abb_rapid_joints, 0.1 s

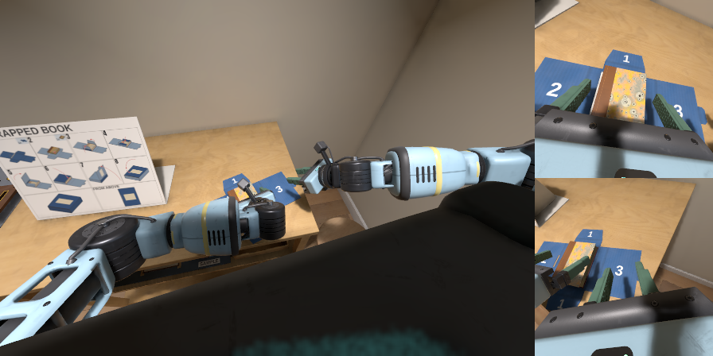R joints 92 66 -103 125 21 -35 -119, 480 -217 100, 65 40 -64, 54 -84 2, 40. L joints 79 1 -98 95 11 -102 -75, 472 -43 55, 76 17 -63, 20 -98 -2, 110. Torso joints 463. Base. Camera 149 -21 572, 58 -17 -79, -28 -96 0
T_ROB_R: MoveAbsJ [91.7,66.5,-103.0,125.4,20.7,-34.7,-119.3], vmax, fine, tool0;
T_ROB_R: g_MoveTo 40.5;
T_ROB_L: MoveAbsJ [78.9,0.9,-98.1,94.7,10.5,-102.1,-75.1], vmax, fine, tool0;
T_ROB_L: g_MoveTo 109.6;
Set_torso [462.5];
Set_base [0.0,0.0,0.0];

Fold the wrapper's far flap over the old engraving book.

T_ROB_R: MoveAbsJ [91.5,66.4,-103.0,125.3,20.4,-34.6,-119.1], vmax, fine, tool0;
T_ROB_L: MoveAbsJ [85.7,-0.3,-104.6,94.8,18.3,-100.1,-68.0], vmax, fine, tool0;
Set_base [0.0,0.2,0.0];
